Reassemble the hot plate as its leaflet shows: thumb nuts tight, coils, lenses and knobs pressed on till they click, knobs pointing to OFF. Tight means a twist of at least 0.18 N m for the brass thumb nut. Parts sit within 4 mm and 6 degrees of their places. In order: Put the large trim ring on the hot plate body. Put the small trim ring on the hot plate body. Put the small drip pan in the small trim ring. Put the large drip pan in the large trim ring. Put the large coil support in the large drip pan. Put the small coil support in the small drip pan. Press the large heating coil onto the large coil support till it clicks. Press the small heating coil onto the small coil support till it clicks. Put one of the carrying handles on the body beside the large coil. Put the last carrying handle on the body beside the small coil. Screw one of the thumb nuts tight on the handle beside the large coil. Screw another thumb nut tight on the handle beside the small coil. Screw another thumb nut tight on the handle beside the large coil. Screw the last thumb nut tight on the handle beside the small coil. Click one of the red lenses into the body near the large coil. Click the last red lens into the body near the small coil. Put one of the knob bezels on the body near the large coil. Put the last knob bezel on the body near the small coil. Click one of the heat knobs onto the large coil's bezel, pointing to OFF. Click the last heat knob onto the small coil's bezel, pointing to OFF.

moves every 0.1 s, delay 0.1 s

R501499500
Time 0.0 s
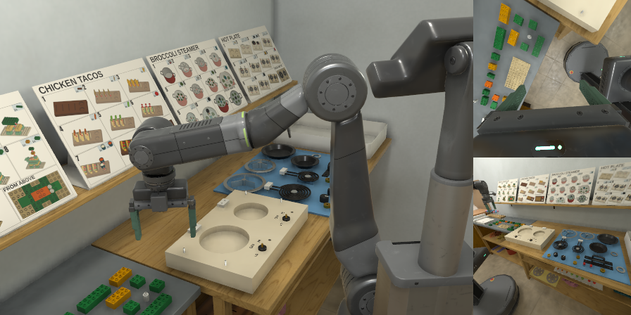C523 R454635463500600500600500503110e539546439

B502499500
B506496500
B513493500
R502500502 B520489500
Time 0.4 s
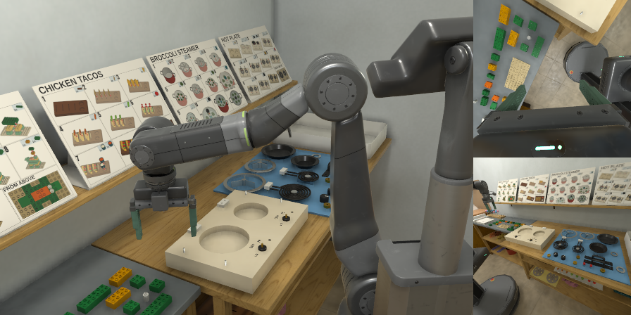C523 R455635464500600500600500503110e539546440

B526485500
B532482500
B537479501
B543476501
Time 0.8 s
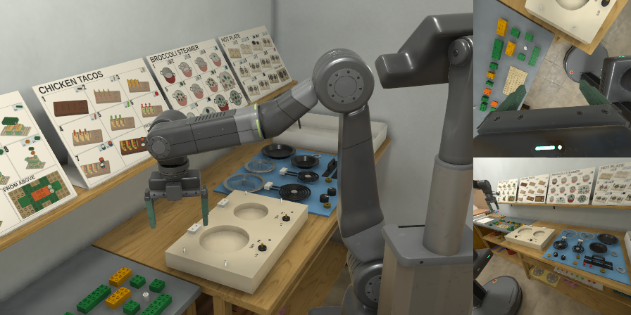C523 R462635477500600500600500503110e545546451

B547473500
B551471500
B555469500
B558467500
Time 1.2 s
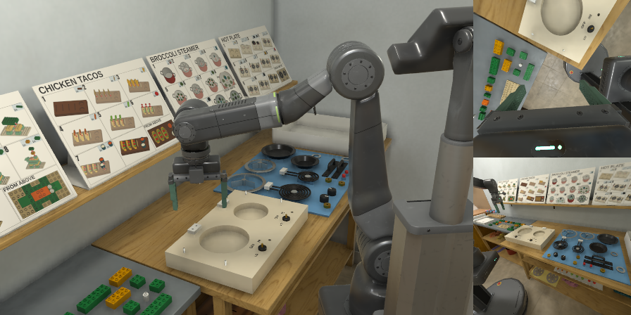C523 R473635498500600500600500504110e556546471

B561466500
B562465501
B563465501
B563464501
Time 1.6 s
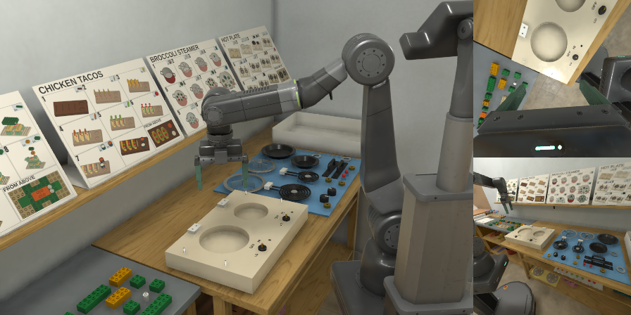C523 R486635525500600500600500504110e569546498

B563464500
B562465500
B560467500
B557468501
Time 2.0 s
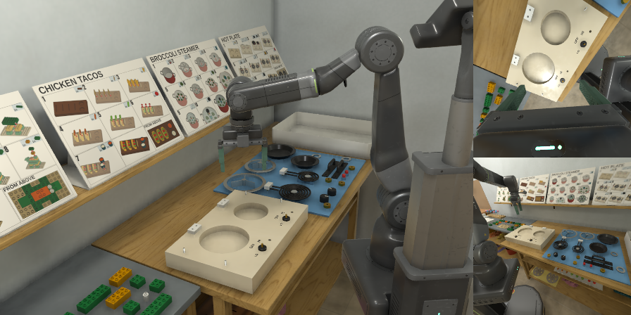C523 R501635552500600500600500504110e583546525

B554469501
B551471500
B547474500
B542477500
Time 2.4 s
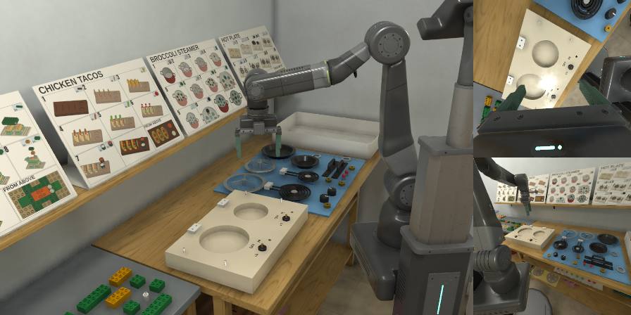C523 R513635576500600500600500504110e596546549

B536479500
B530482500
B525486501
B519490500
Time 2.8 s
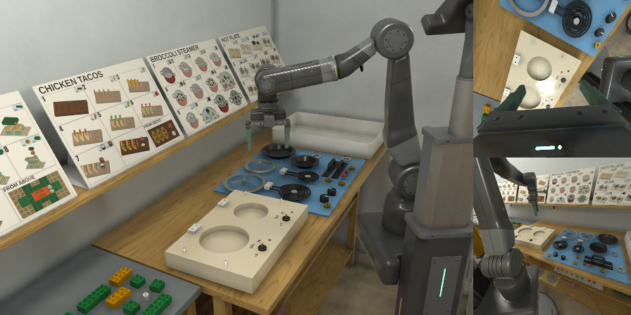C523 R521635591500600500600500504110e604546566

B512493500
hold
hold
hold
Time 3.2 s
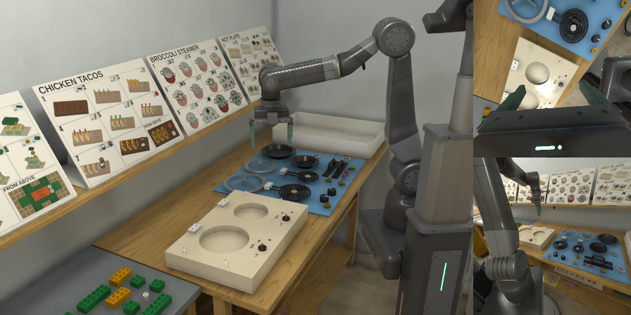C523 R523635595500600500600500504110e607546572

hold
hold
R501499507500499500497
R501501514500497500500
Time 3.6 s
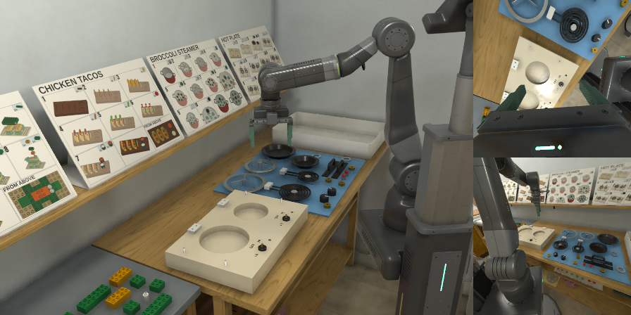C523 R523635596500600500600500505110e607546572

R500512525500495500488
R499523535500493500479
R498531543500492500500
R499535547500491500489
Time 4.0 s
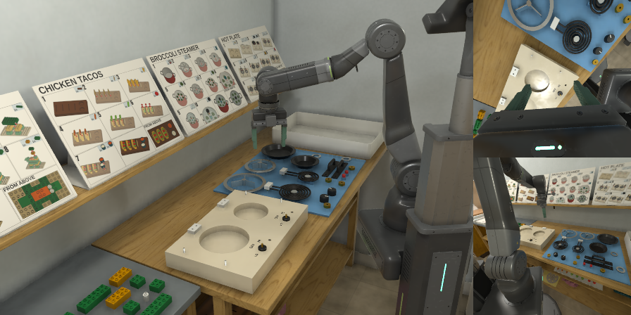C523 R522642607501600500599499513087e602548574

R499536549500491501500
R499536549501491501488
R499535549501490500500
R499535549501490500489
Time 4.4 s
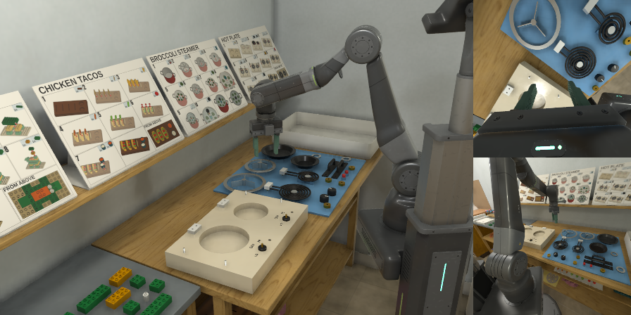C523 R520659630500600500596500528064e587555587

R499536549500490500500
R498535548501491501491
R498534545501491501500
R499531541501492500492
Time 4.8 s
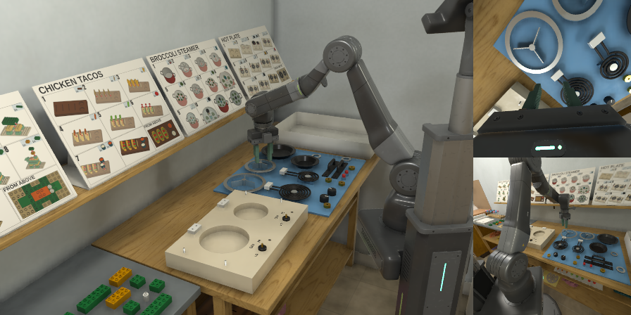C523 R519675651500600500591500542044e576564600

R499527537501493500500
R499524532500493500494
R500521526500494501500
R500519521501495501500
